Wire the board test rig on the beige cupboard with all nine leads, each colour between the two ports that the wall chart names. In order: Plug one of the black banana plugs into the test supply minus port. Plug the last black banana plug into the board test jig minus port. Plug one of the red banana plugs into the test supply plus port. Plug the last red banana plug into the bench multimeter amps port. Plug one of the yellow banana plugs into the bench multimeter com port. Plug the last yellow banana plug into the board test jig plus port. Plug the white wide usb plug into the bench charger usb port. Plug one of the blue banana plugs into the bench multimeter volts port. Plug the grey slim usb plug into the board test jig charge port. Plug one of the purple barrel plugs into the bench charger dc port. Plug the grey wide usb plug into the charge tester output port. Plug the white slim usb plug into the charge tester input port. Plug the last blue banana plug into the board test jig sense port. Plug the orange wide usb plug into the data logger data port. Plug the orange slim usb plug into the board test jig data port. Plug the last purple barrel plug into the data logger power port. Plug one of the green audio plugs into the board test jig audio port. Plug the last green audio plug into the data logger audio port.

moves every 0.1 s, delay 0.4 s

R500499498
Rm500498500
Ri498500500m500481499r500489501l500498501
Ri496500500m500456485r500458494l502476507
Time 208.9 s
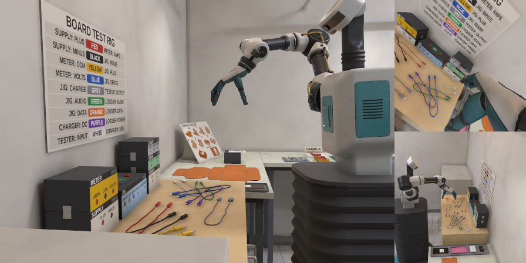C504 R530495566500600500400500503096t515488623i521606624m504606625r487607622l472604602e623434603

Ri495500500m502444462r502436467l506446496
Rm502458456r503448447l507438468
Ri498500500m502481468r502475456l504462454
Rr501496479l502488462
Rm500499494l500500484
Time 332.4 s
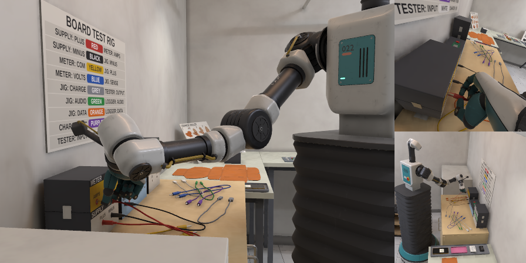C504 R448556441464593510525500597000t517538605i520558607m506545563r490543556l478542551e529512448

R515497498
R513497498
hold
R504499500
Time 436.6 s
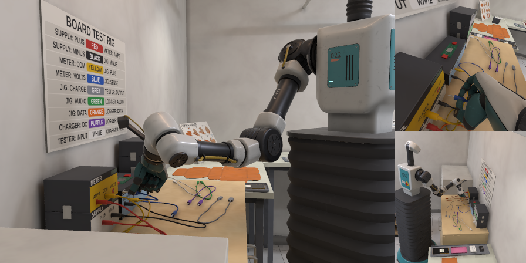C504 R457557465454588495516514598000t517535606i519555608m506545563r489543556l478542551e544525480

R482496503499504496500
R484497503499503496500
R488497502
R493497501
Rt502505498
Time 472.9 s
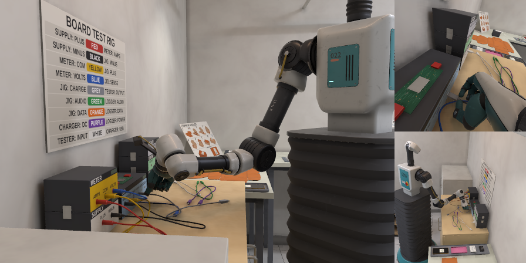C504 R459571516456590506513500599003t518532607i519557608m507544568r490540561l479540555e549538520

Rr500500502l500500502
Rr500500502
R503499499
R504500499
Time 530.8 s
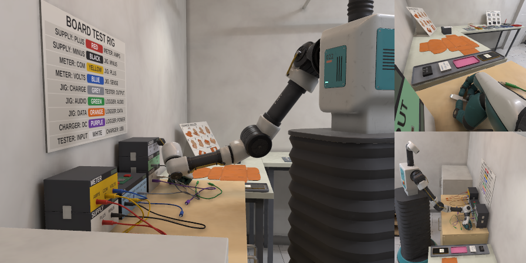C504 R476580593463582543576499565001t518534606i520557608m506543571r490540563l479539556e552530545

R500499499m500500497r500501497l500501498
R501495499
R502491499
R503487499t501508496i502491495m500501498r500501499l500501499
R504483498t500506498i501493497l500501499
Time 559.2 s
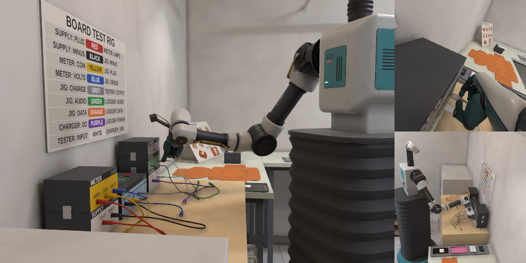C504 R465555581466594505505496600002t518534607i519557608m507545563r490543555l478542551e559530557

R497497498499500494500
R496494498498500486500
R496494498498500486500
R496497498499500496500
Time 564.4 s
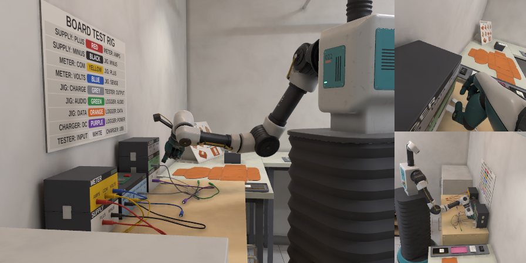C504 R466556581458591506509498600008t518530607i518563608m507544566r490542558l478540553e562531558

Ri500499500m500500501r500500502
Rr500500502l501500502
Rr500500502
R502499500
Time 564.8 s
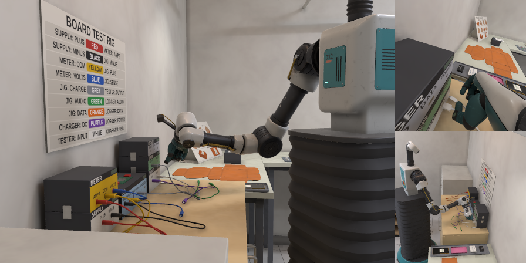C504 R468557581456590506513500599008t518530607i518564608m507544573r490541562l478539557e565532559

R506503506500499500500r500499501l500500501
R510509514500498500500r500499501
R514514521500497500500
R515516523500496500500
R513520521500496500500
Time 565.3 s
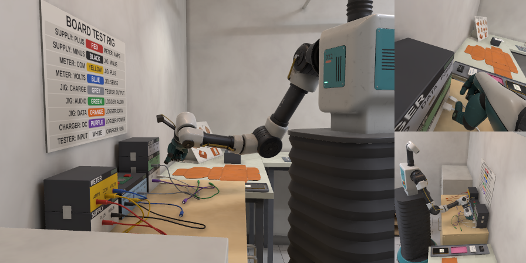C504 R469557581457590506513500599008t518530607i518563608m507544574r490541565l479539559e565532558

R509523516500496500500
R505527511500497500500
R501527507500497500500
R500524502
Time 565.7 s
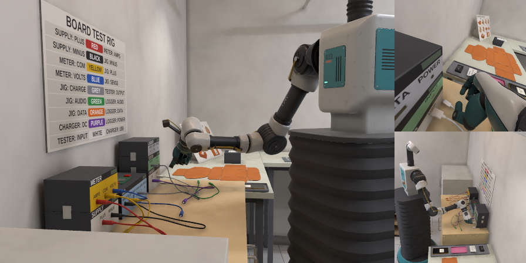C504 R473563588457590504509500600008t518530607i518563608m507544574r490540566l479539560e571530567

R499518498
R499510492
R498503488
R498500486
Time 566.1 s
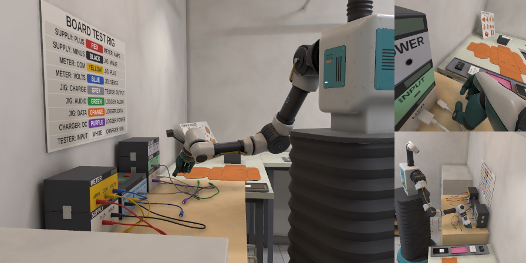C504 R475573593457590502505500600008t518530607i518563608m507544574r490540566l479539560e575530570

R498499486
R498501489
R498503492
R499505496
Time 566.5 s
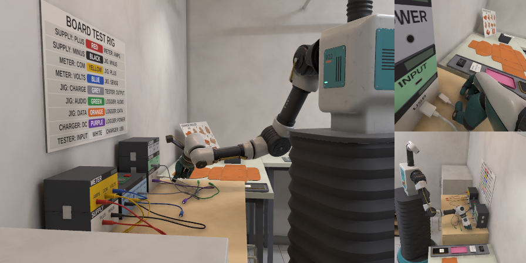C504 R474577590456590502505500600008t518530607i518563608m507544574r490540566l479539560e575532566

R500506497
R500505499
R500503499
R500501499
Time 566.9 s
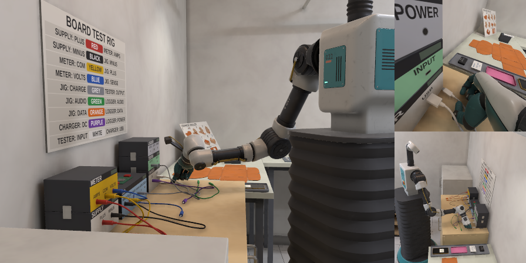C504 R473579587456590502505500600008t518531607i518563608m507544574r490540566l479539560e574534562

hold
hold
R501501499500500500500t500505500i501495500
hold
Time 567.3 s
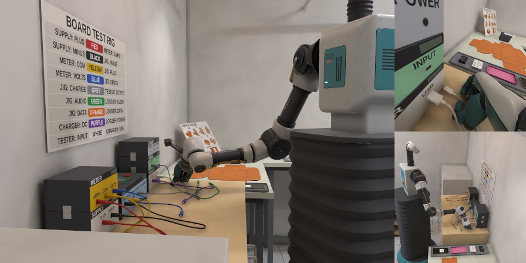C504 R473580586456590502505500600008t518531606i518563608m507544574r490540566l479539560e574534561

hold
Ri500495500
Ri500495500
Rt499497500i500495500
Ri500495500
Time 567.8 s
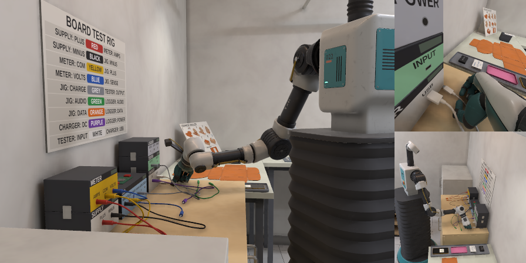C504 R473580586456590502505500600002t518534606i519559608m507544574r490540566l479539560e574534561

Ri501496500
Ri501496500
Ri500498500
Rt500503499i500497498r500500499l500500499
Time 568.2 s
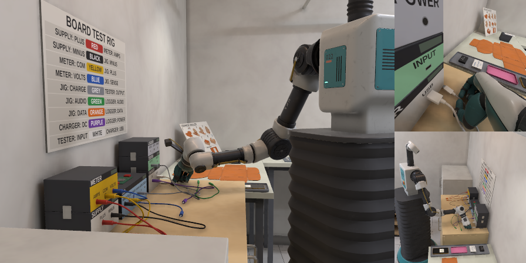C504 R473580586456590502505500600000t518535606i519553608m507544574r490540566l479539560e574534561

Rt501507498i501494496m500500497r500500497l501500497
Rt501510496i502492494
Ri502492495m500500497r500500497
Rt501510496i502491494m500500497r500500497l501500497
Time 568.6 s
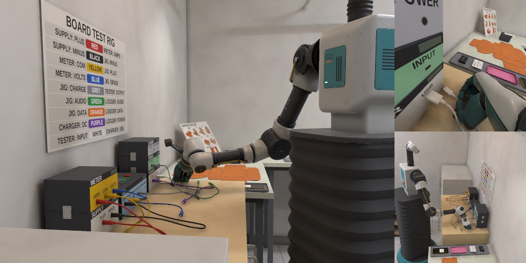C504 R473580586456590502505500600000t518533605i520550608m507544574r490540566l479539560e574534561

Rm500500497
Rm500500497r500500497
Rm500500497r500501497l500500498
Rm500500497l500500498
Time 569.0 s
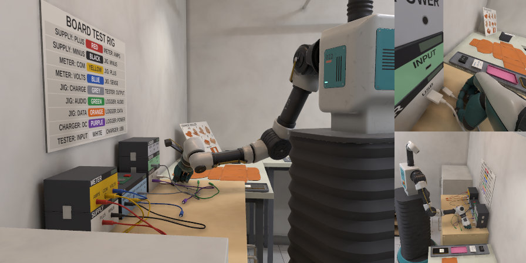C504 R473581586456590502505500600000t518536605i520549607m507544570r490540562l479539557e574534561

R502500500m500500497r500501497
R508499503500501500500m500500497l500501498
R516498505500502500500m500501498r499501498
R522498507501503500500
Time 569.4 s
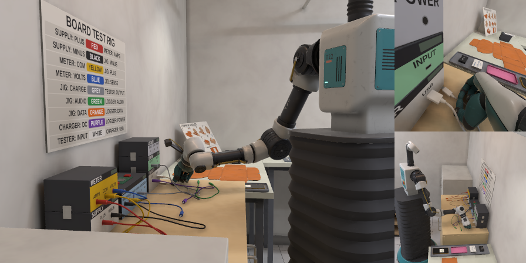C504 R473581586456590502505500600000t518536605i520549607m507544567r490541559l479539554e574534561

R524498506501504500500r499502499l500501499
R525498506500504500500
R524499506500504500500l500501500
R521499506500503500500t501507497i502493495m500500499l500501500
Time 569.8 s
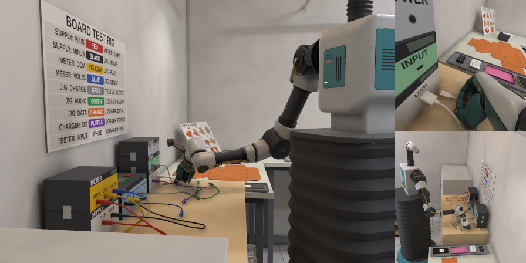C504 R476580588456590503506500600000t518536606i520549607m507544563r490541556l479540552e576534562

R516499504500503500500t500504499i501495497
R510499502
Rm499500501
Rt500505498
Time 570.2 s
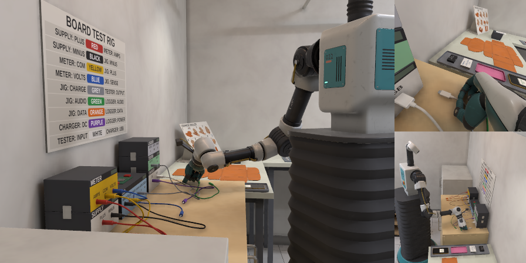C504 R485580590456590505511500599000t518536606i519549607m507545563r490543556l478541551e583533568

Rt501506497i502494495
Rt501507497i502493495
Rt501508496i502492494m500500499
Rt501509496i502491494
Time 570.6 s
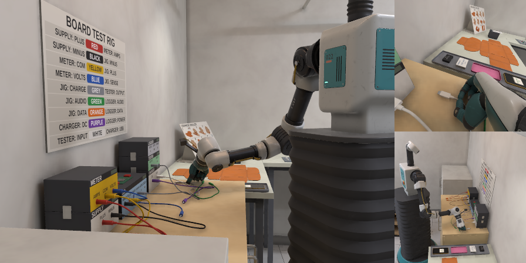C504 R489580591456590506514500599000t518536606i519549608m506545563r489543556l478542551e587531571

Rt501510495i502490493
Rt501508496i502493494m500500501r500500501
Rt500502499i500502498m500500504r500499502l501498502
Rt500496501i499512500m500499509r500499505l501499505
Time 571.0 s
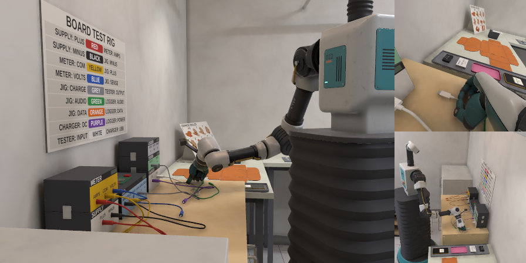C504 R489580591457590506514500599000t518536606i519549608m506545563r489543556l478542551e587531571

Rt500492502i498515500m500499506r500498506l501498505
Rt500491503i498513501l500499505
Rm500500502r500500502
Rt500496500i500502500r500500502l500499504
R500500499t499496499m500500504r500500502l500500505
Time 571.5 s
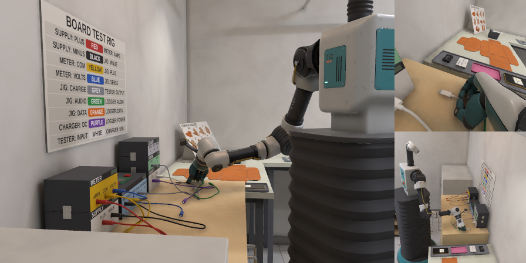C504 R489580591457590506514500599000t518535606i519556607m506544569r490542559l479540554e586532570

Rr500500502l500500505
Rr500500502
R500498499t499501500i500498500r500499501l501500499
R500497499t500506499i501495498m500500498r500499499
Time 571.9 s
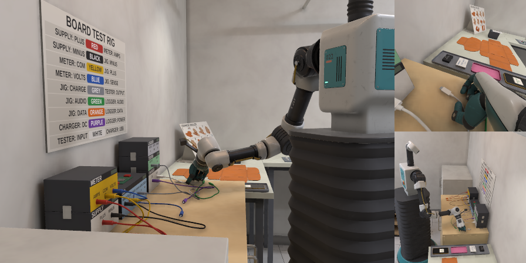C504 R489580591456590506514500599011t518529607i518566608m506544571r490541563l479539559e587531571

R499494499t500509498i501492497m500500497r500500497l501500497
R497490499t500500501i499501501m500500501r500500501l500500499
R494487499i499504502
R490487499r500500502
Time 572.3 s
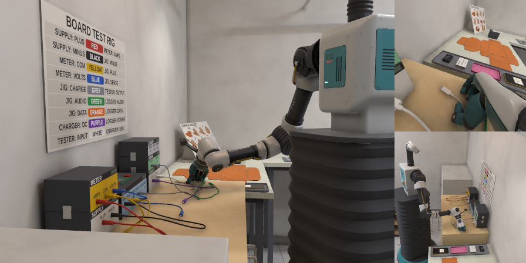C504 R489580591456590506513500599012t517528606i518565607m506543574r490541566l479539561e587531571

R490489499
R493494499
hold
hold
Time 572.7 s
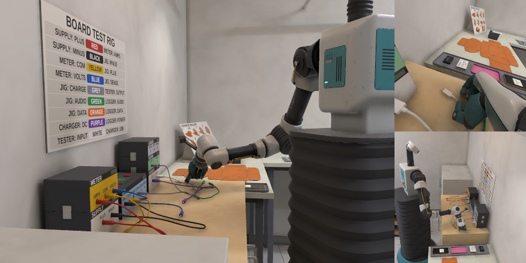C504 R488577591456590506513500599009t517530606i518564608m506543574r490540566l479539560e586531572

hold
R497500501500506500500
R494502503500513500500
R490505503500518500500
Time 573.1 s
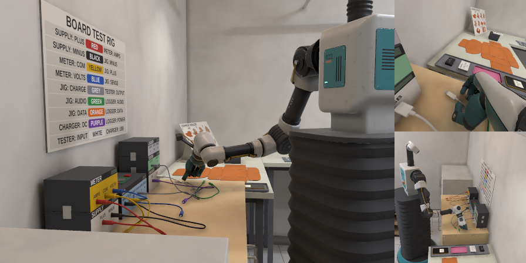C504 R485576591456590506513500599011t517529607i518565608m506543574r490540566l479539560e583531571

R490508503500518500500
R492510502500512500500
R496510501
R499506500
hold
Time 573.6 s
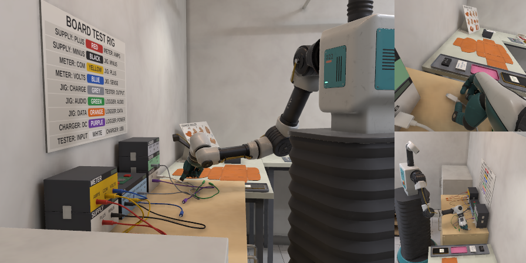C504 R484577593457590511526500596011t517529607i518565608m506543574r490540566l479539560e578533566

R501501499
hold
hold
R501501499t500505500i500495500
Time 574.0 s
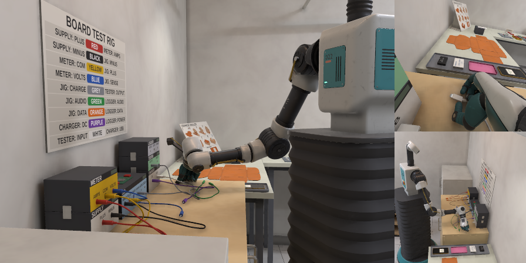C504 R481580594459590516536500593010t517529606i518565608m506543574r490540566l479539560e572534561

hold
hold
Ri501495500
hold
Rt499498500i500496500
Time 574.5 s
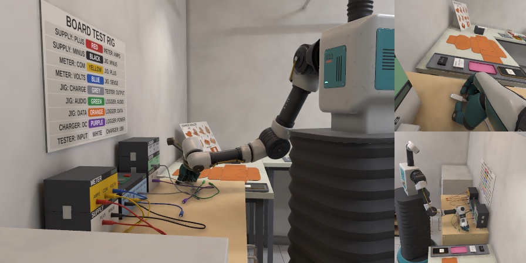C504 R481580594459590516536500593008t518531606i518563608m506543574r490540566l479539560e572534561

Rt500500499i500499499m500500499l500500499
Rt500504497i501496497m500500497r500500497l501500497
Rt500509496i501494496
Rt500508497m500500497r500500497
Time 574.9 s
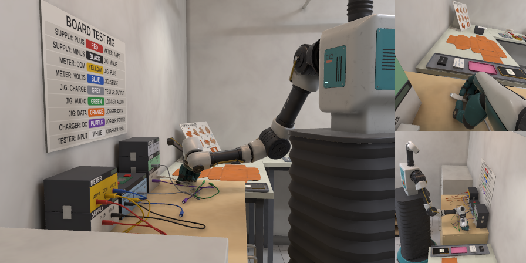C504 R481580594459590516536500593003t518533606i519558608m506543574r490540566l479539560e572534561

Rt500508497i501492497m500500497r500500497l501500497
Rm500500497
Rm500500497r500500497
Rm500500497r500501497l500500498
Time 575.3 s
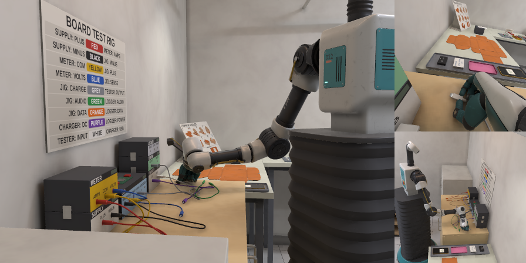C504 R481581594459590516536500593002t518534605i519558607m506544572r490540563l479539557e572534561

hold
R501500499m500500497r500501497l500501498
R501497499
R501494499
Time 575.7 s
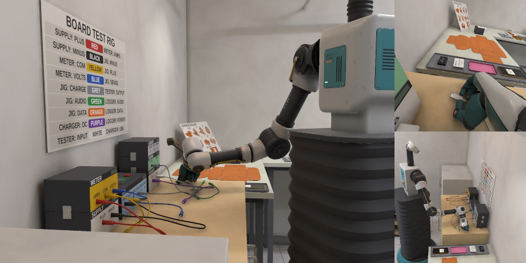C504 R481580594459590516536500593002t518534606i518558607m506544568r490540560l479539555e572534561

R501490499t501507497m500501498r500501499l500501499
R500486499t501504498i501496498
R500483499t501503498l500501499
R500480498r499501499
